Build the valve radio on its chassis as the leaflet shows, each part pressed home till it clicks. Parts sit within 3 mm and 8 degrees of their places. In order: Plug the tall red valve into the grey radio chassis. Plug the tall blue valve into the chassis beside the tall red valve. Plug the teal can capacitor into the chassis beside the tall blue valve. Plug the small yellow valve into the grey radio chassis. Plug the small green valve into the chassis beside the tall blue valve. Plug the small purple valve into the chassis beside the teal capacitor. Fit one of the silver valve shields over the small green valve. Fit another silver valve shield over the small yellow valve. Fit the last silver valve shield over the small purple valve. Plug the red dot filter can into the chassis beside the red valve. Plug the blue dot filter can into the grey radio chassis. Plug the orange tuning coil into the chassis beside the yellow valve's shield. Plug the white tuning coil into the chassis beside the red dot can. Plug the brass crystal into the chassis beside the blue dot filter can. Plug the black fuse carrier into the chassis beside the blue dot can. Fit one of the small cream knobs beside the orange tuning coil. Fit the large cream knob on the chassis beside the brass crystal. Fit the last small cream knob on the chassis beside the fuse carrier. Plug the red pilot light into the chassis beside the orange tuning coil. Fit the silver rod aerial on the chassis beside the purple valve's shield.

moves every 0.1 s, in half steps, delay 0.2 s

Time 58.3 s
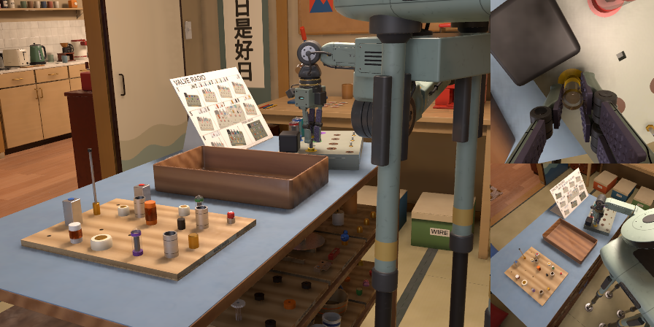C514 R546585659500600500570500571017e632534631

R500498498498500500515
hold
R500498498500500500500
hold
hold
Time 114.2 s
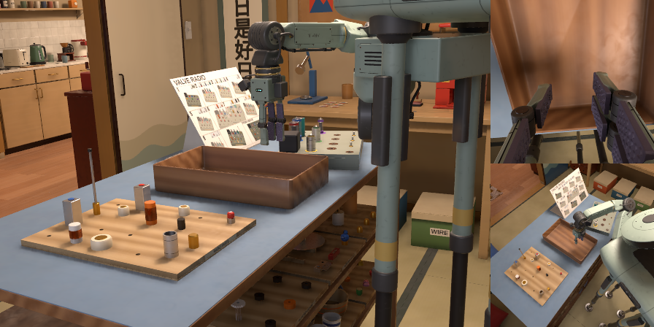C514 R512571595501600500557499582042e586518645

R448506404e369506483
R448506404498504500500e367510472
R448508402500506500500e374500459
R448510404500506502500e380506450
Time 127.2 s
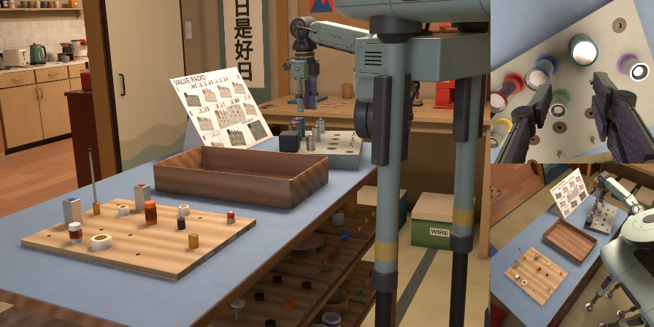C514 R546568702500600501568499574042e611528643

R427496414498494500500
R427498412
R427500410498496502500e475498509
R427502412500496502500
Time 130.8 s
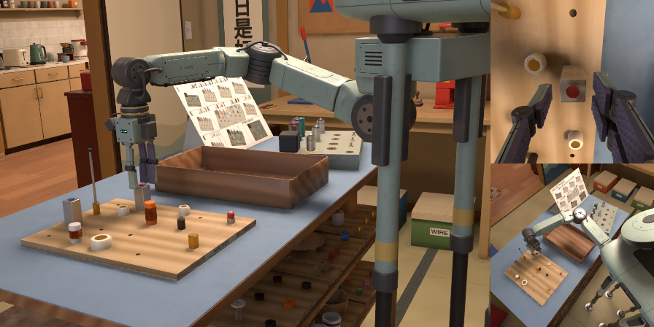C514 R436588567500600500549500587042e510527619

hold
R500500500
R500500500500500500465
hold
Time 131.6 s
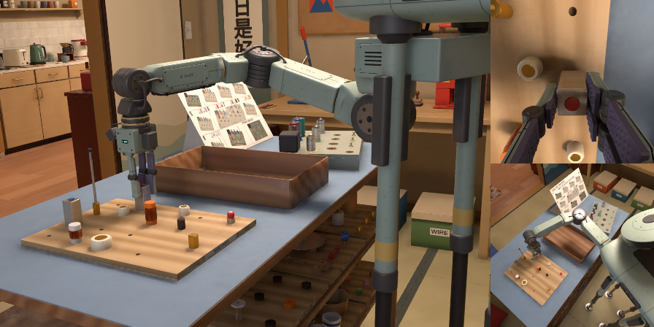C514 R436592567500600500549500587028e510529619

hold
hold
R500474500
R502448502
R516438514
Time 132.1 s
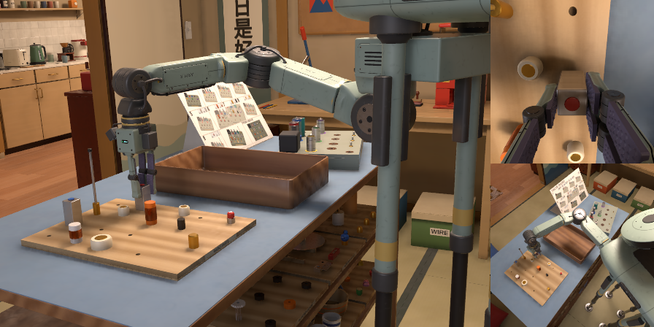C514 R436592567500600500549500587027e510529619

R534444531
R554452552500496500500
R570458566e571484558
R577468573500494498500e579490559
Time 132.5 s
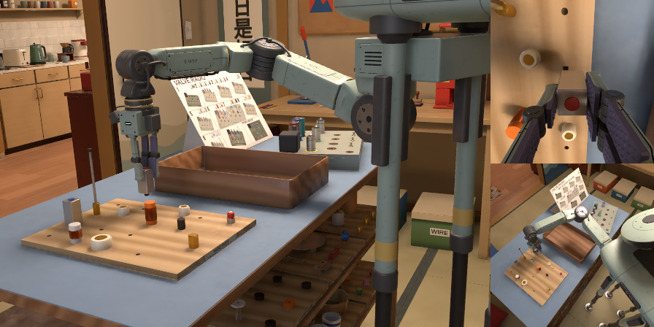C514 R439581570499600500549500587027e514524621

R579474575500494498500
R579478575498494498500
R579480573498494498500
R581482577500494498500
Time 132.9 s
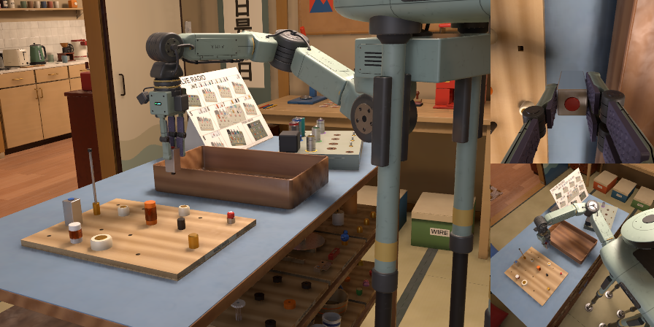C514 R455573585499600500545500589027e532520634

R583482578500494498500
R581484575500494498500
R583486578500494498500
R581488577500494498500
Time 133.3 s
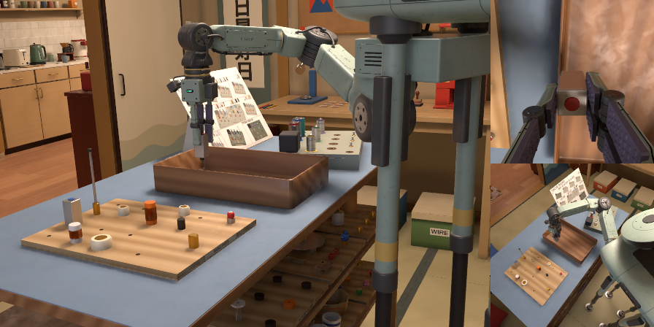C514 R472569601499600500542501591027e552520643

R581488577500494498500e591520516
R581488575e589524512
R583490578500496498500
R581490575500494498500
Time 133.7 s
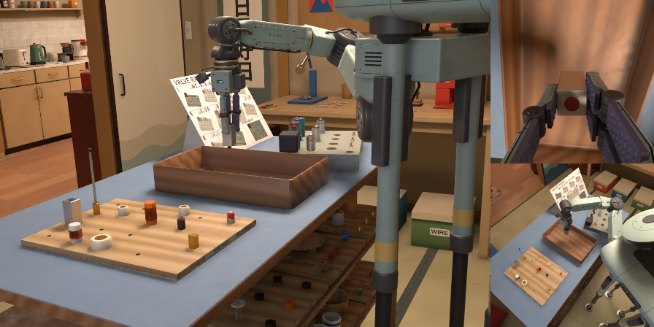C514 R489566617499600500537500593027e573523648

R581492577500494498500e595492482
R581492577500494498500e592488476
R581492577500494498500e584502477
R581494577500494500500e579494470
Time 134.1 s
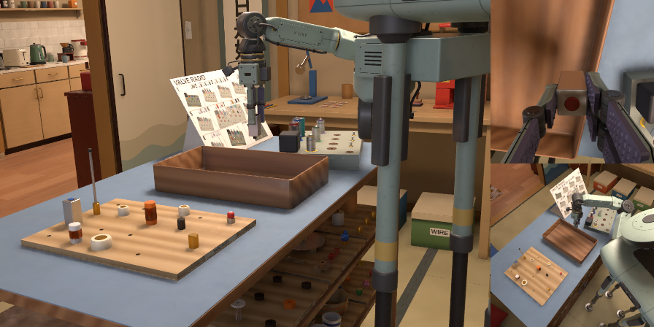C514 R507564634499600500534500594027e594525647

R583498578500494500500e577494468
R583500576
R581504575500496498500e558504471
R581510577500494498500e553494467
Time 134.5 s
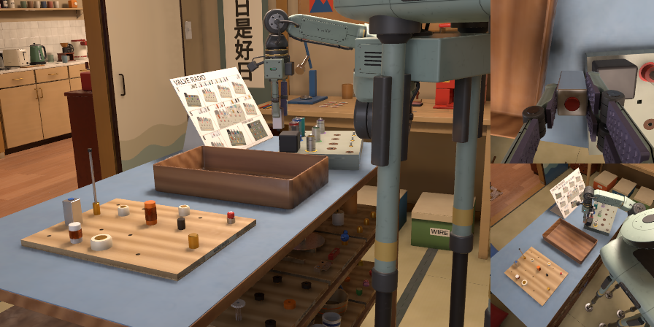C514 R524563650499600499530501596027e611525641

R577516575502494498500e548504472
R573530570502496500500
R561546559502496500500e535516482
R537552537e524502483
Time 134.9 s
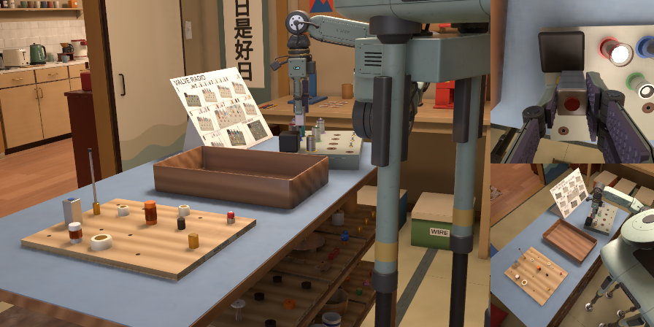C514 R541565666500600499526501597027e623526635

R518546517e513498490
R504526503
R500510500
hold
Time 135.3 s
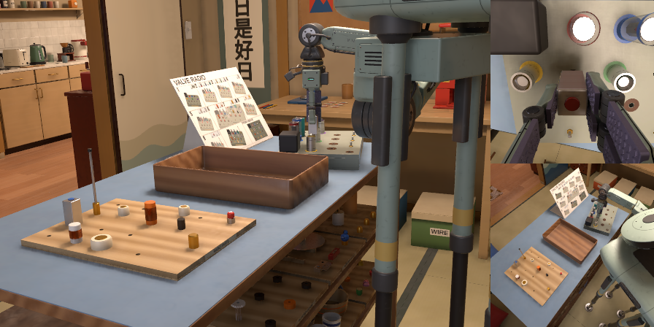C514 R550575675500600500524500597027e629528632

hold
R498514500
R498528500
R498528500
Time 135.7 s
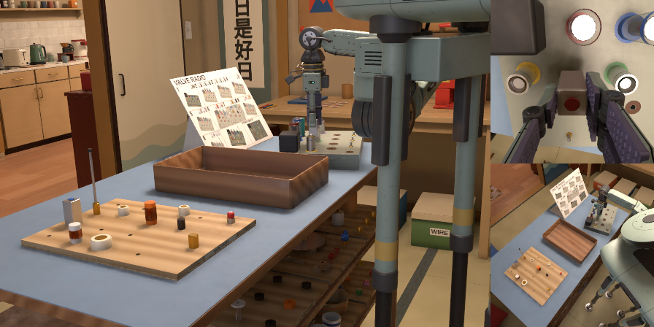C514 R550576675500600500524500597027e629529632

R500522500
R500522500
R500524500
R500516500
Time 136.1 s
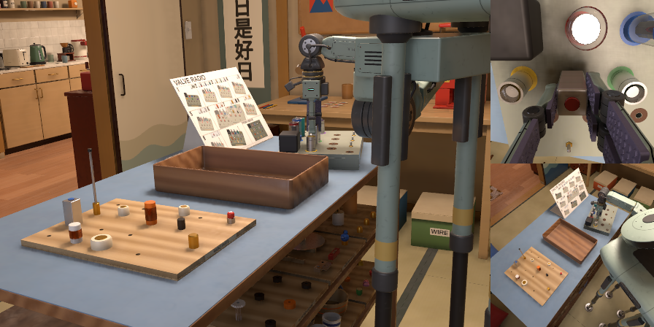C514 R550582675500600500524500597027e629531632

hold
hold
R500504500
R500498500
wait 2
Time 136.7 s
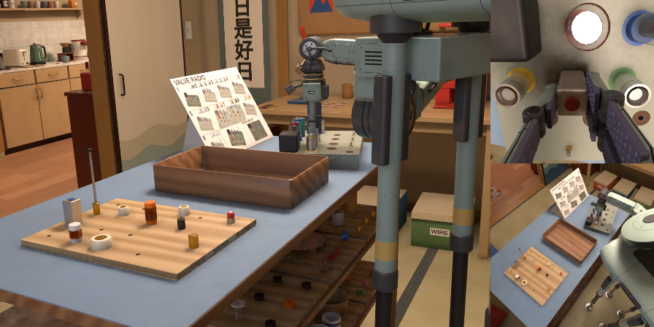C514 R550583675500600500524500597027e630532633

R500498500500500500514
R500498500500500500513
hold
hold
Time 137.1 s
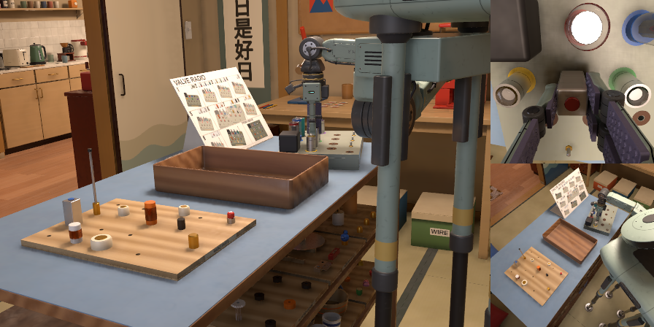C514 R550583675500600500524500597029e630532632

hold
hold
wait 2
R500476500
R496452497
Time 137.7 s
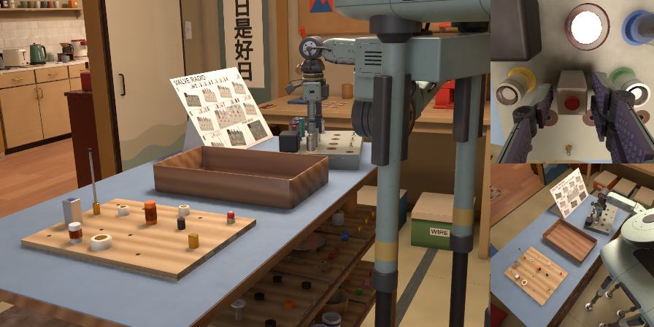C514 R550583675500600500524500597040e630532632

R482440483
R464442469
R444450452500502500500
R428460438500504502500
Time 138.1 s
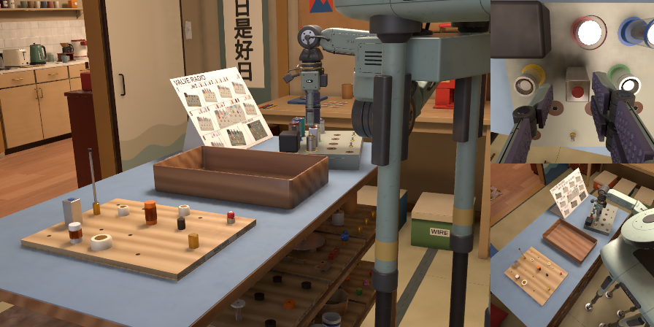C514 R548573673499600500524500597040e628528632

R419466429500504502500
R417470428499504504500
R417476428499504504500
R417480426499506504500e438498530
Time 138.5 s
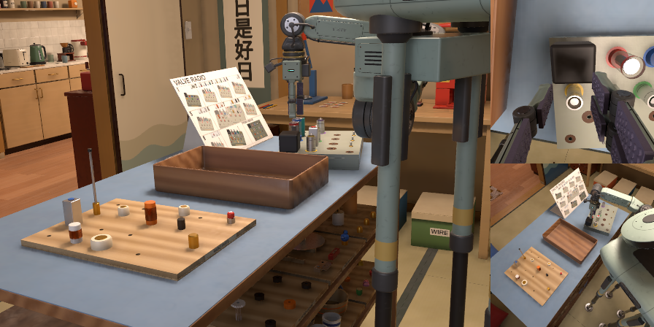C514 R532565659499600501527499596040e620520634

R417480426e431502531
R413482426499504504500e426492524
R415484428501504504500e420498526
R417484426501504504500e414498523
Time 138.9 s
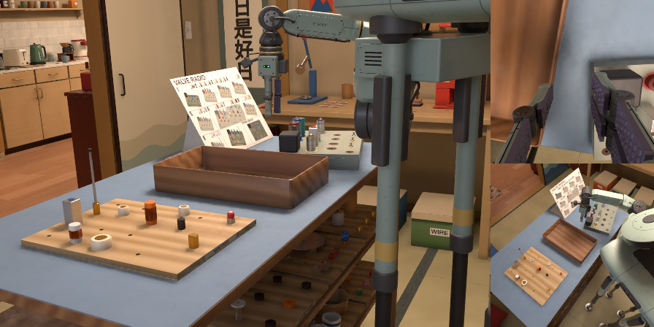C514 R514560644497600501530500595040e607517640

R417486428499504504500e409502520
R413486426499506504500e401502515
R413488426e403490503
R413488426501504504500e397494498
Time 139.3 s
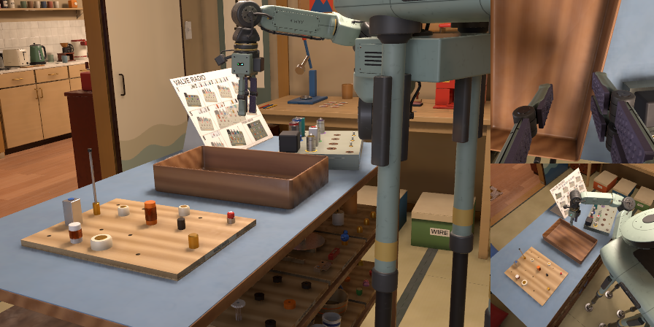C514 R497557628494600502533500594040e589516644

R415488426501504504500e396504496
R415488426501504504500e399496485
R415490426501504504500e400488475
R413488424501504504500e395502472
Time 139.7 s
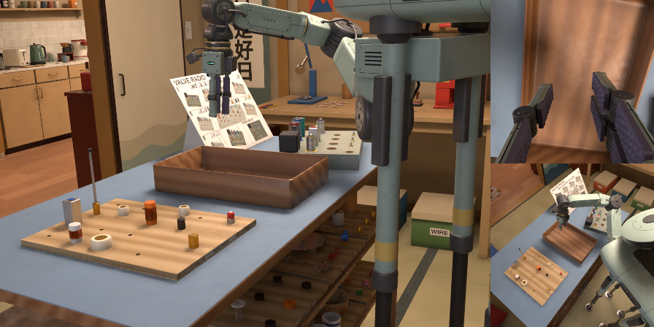C514 R478554612493600503536500593040e566515644

R415490426499506504500e398506466
R415492428501506504500e405496455
R413488426501504504500
R415488426501504504500
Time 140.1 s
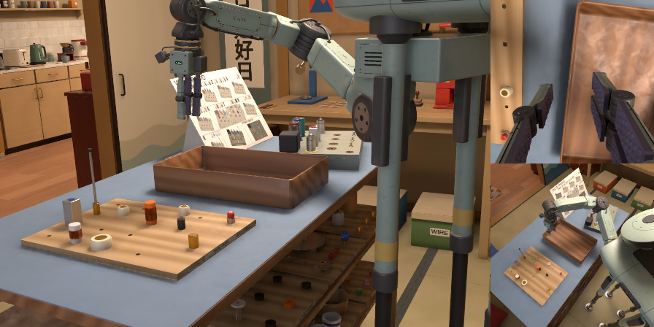C514 R460552596491600504540500592040e544515638

R415488426501504506500
R415490426501504506500
R415492428501504504500
R413496426501504504500
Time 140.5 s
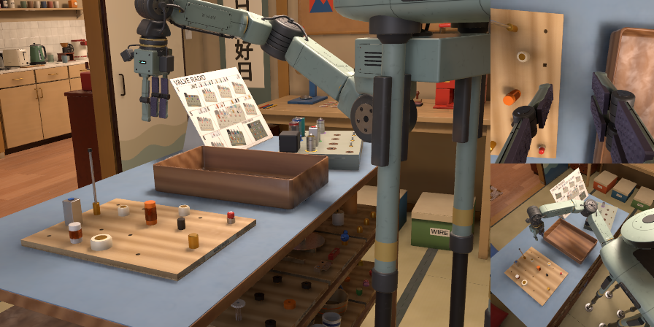C514 R442549580489599505543500590040e525512624

R413502426501504506500
R415510428501504506500
R416524430501504506500
R418540433501504504500
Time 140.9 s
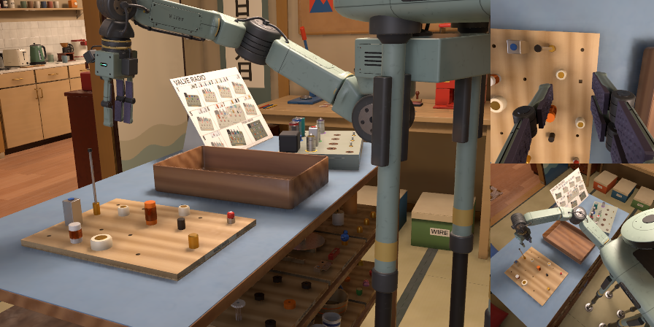C514 R423549564488599507546500589040e508513606

R425558440501504504500
R436574449
R452592463501502504500
R467600477
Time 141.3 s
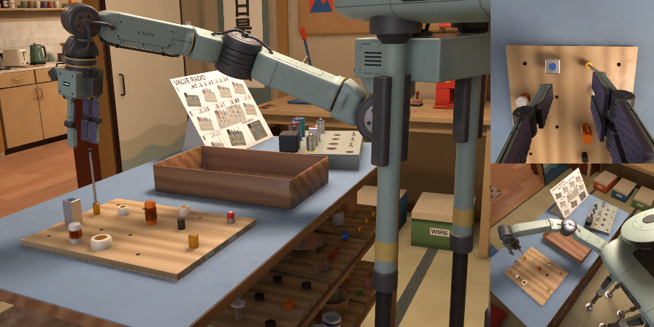C514 R407559550487599508548500587040e496519585

R481590489
R490576497
R498544500
R500514502
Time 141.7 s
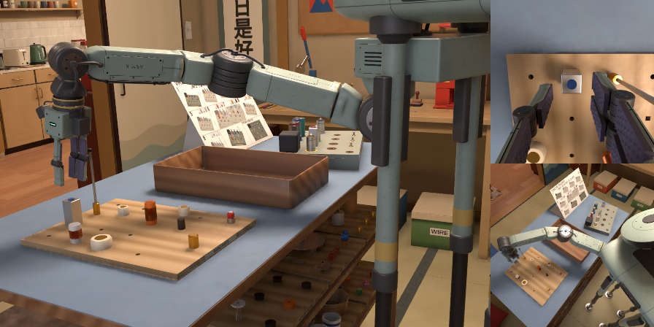C514 R401578545486599508549500587040e491529579

hold
hold
R500530502
R500556500500500500495
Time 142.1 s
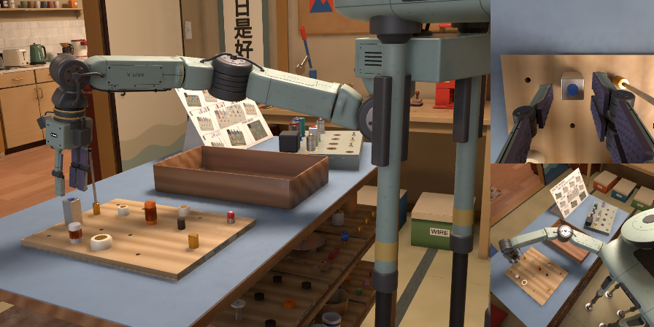C514 R401582545485599508549500587040e491532581

R500556500
R500534500
R502514500
hold
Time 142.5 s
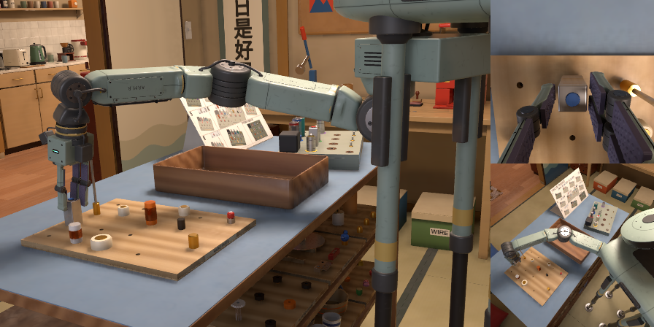C514 R401591545485599508549500587035e490535583

hold
R500500500500500500465
hold
hold
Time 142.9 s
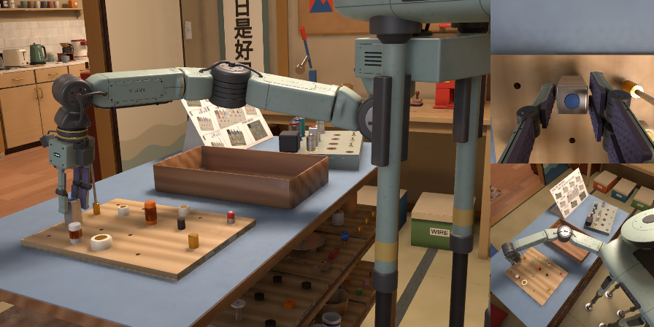C514 R401592545485599508549500587035e490536583

hold
hold
hold
hold
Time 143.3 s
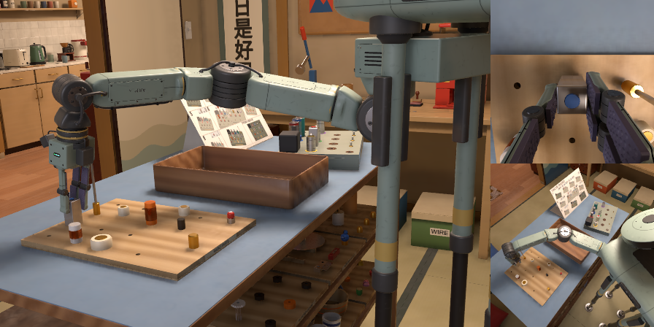C514 R401592545485599508549500587027e490536583

hold
R500474500
R500444502
R506414503
R513400506
R529392512
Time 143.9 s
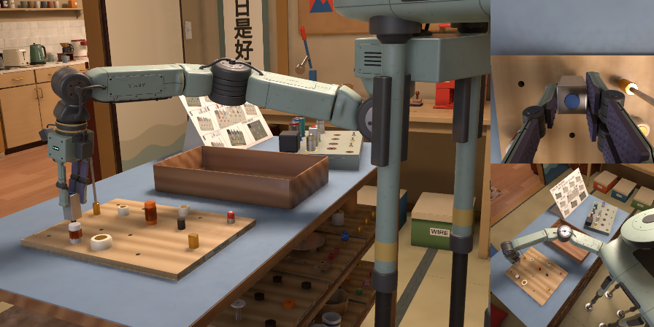C514 R401587546485598508549500587027e490533582

R544396520
R561412528500498500500
R574426536500496498500
R585442544500496498500
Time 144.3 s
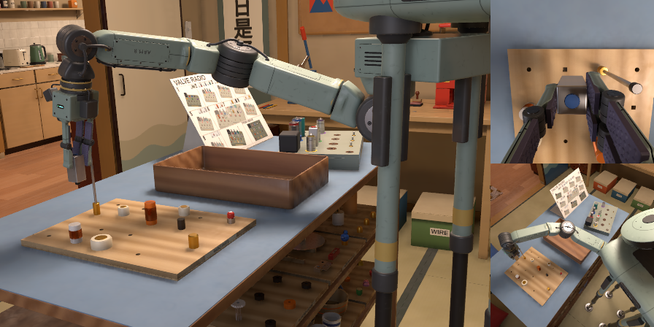C514 R407565548484598508549500587027e495522585

R592458549e554480592
R596472553500496498500e554500596
R597482557e560502593
R597488559499496496500
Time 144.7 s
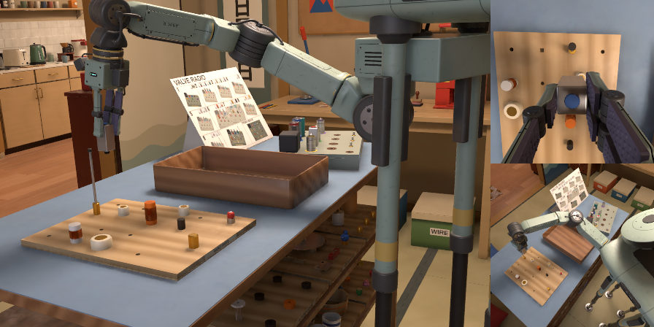C514 R424552556483598508547500588027e506514602

R597496559
R597502561500496498500
R595506563500496498500
R592506565
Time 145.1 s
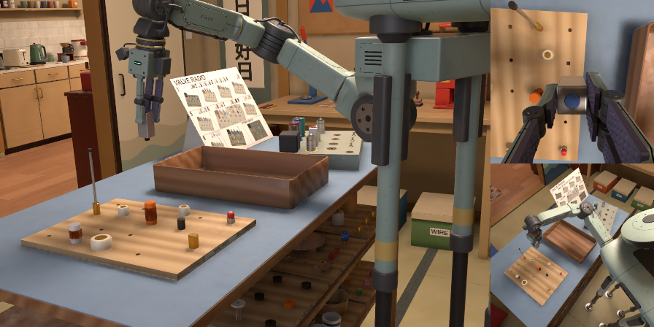C514 R445549569483598508544501590027e520513621

R592508569499496496500e586524564
R590508570e587530558
R588508570500496498500e600518550
R587508572500496498500e607516543
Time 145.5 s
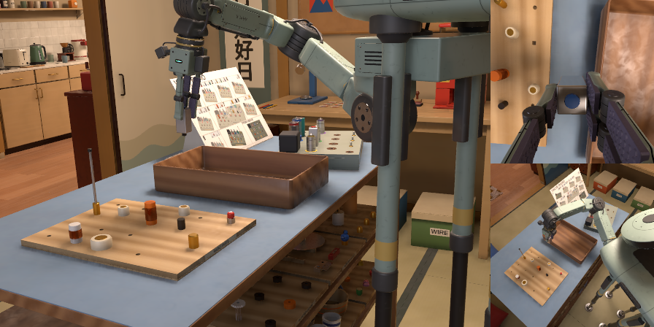C514 R465550583483598507542500591027e539516636

R589508574500496498500
R586508578500496498500
R582508580500496498500e608532522
R578508579498496498500e618514508
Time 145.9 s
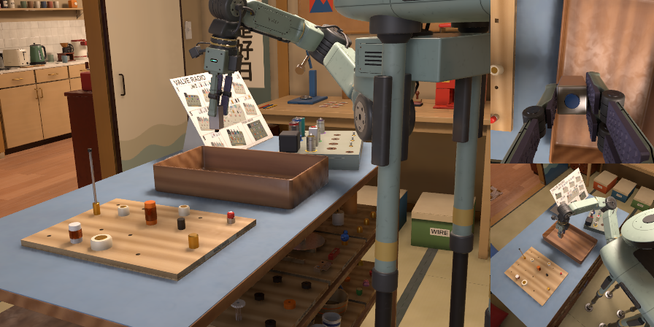C514 R483551598483598507539500592027e561521646

R580506581498496498500e628504495
R579506585500496498500e625498482
R576508585e616508479
R573508586500496500500e609504470
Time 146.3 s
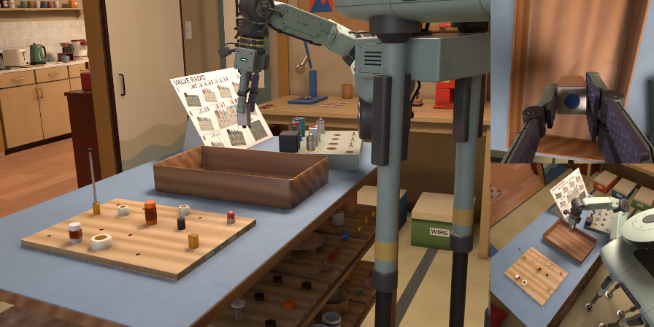C514 R500553615483598506536500593027e586525648

R573508588500496500500e594518472
R569508590502496498500e583512469
R567510592502496498500e573508467
R565510589e558510471
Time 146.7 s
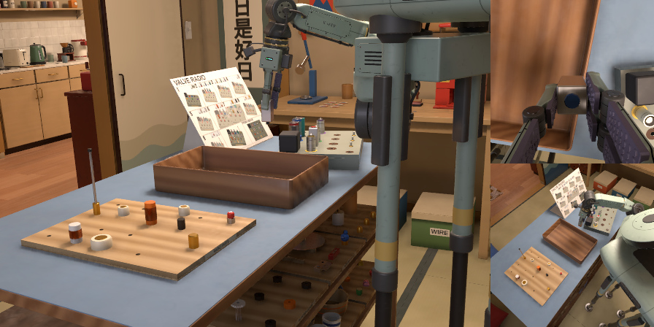C514 R516554633483598505533501594027e610527643

R564512593500498500500e555502467
R560512593500496500500e542502473
R560512597502496500500
R558514596502496500500
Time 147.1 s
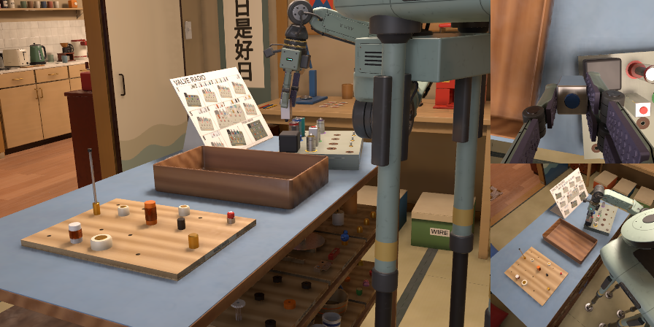C514 R530557652483598505531501595027e623529636

R556516596e516496486
R554518598500496498500e510490489
R550518597502496498500e498502502
R547524601
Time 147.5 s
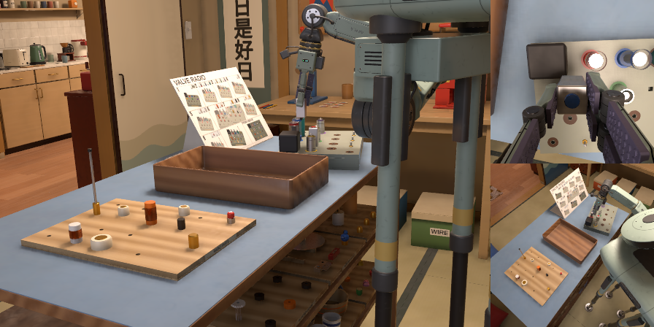C514 R543560673483598504528501596027e629531633

R545530599502498500500
R542538594502496500500
R535548585
R521550555
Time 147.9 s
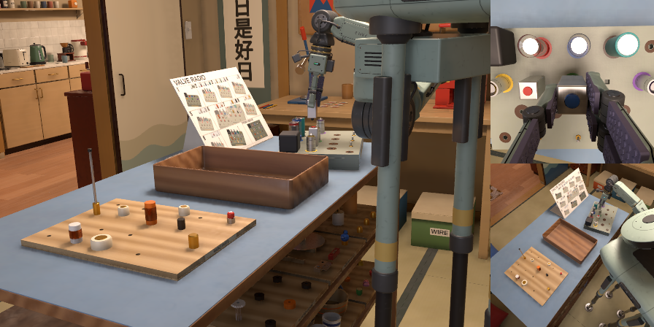C514 R553565694483598503526501597027e627534635

R505546523
R499526506
R498510500
hold
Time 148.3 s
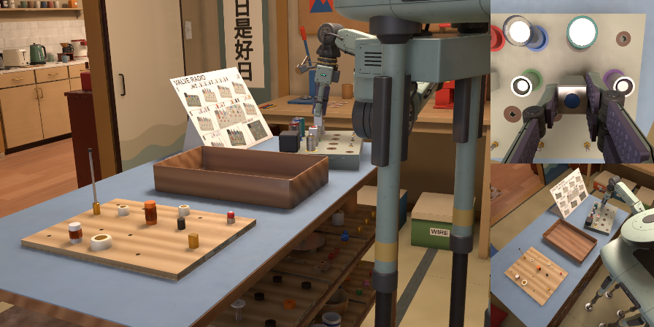C514 R559575707483598504524501597027e625539638

hold
R500512500
R500524500
R500528500
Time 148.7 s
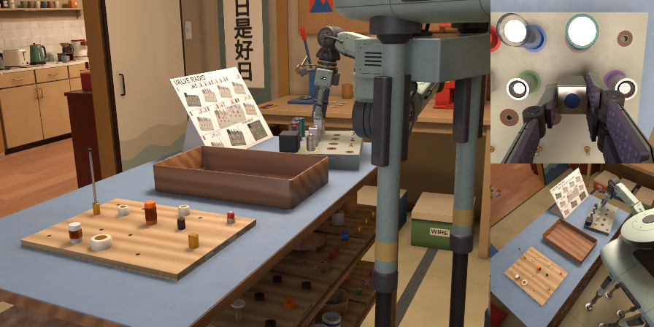C514 R558576707483598504525500597027e625540638

R500522498
R500522498
R498524500
R498516500
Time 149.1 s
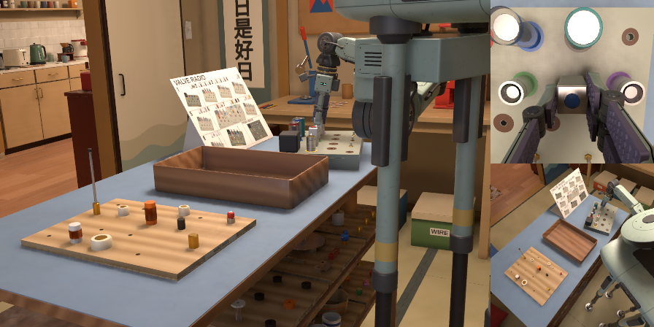C514 R559581707483598504525500597027e626542637

hold
hold
R500504500
R498498500
R498496500
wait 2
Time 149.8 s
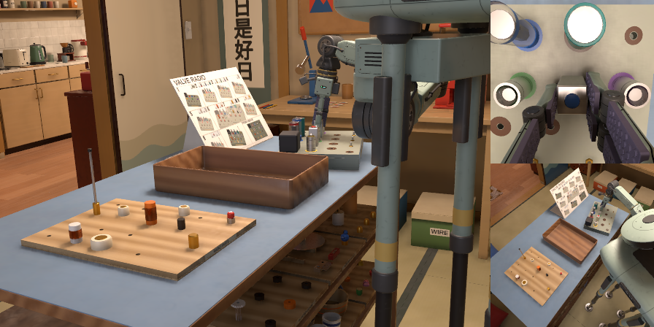C514 R559583707483598504525500597027e627543637

R498496500500500500515
R498496500500500500513
R500498500
hold
hold
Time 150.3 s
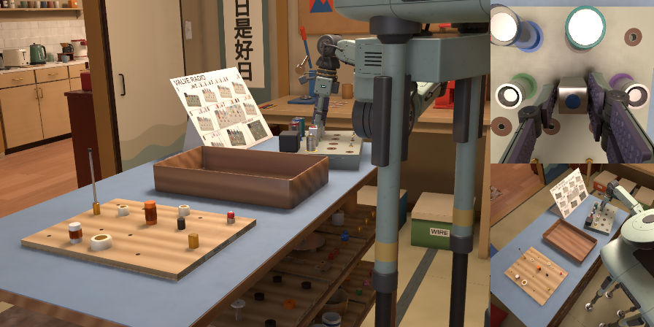C514 R558583706483598504524500597037e626543637

R500500500
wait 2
R500474500
R498448498
R487442480
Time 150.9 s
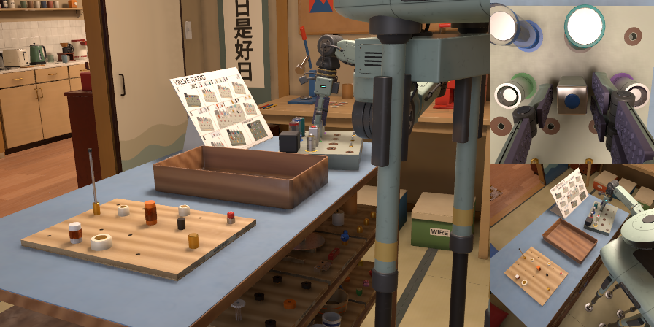C514 R558582707483598504525500597040e626543637

R475454460500498500497
R456468438500498498500
R444476420498496498500
R435486409498496498500
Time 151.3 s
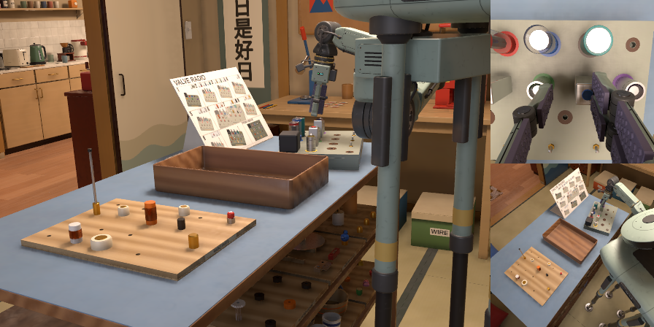C514 R555571701483598505524500597039e626537637

R436492405498496498500
R436494405498496498500
R434496406496494497500
R434500406496494497500
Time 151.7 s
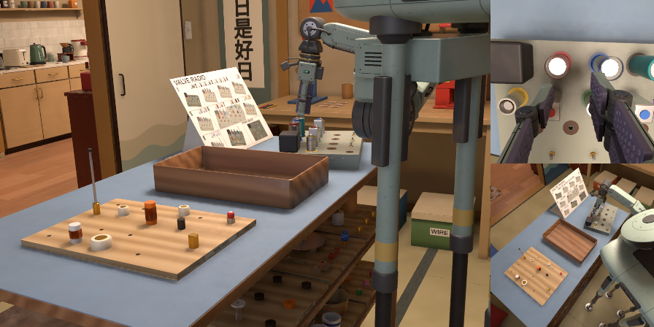C514 R541568682485599504521499598037e626534636

R434502406498496498500
R434502404498496498500
R434502404498496498500
R434502404498494498500
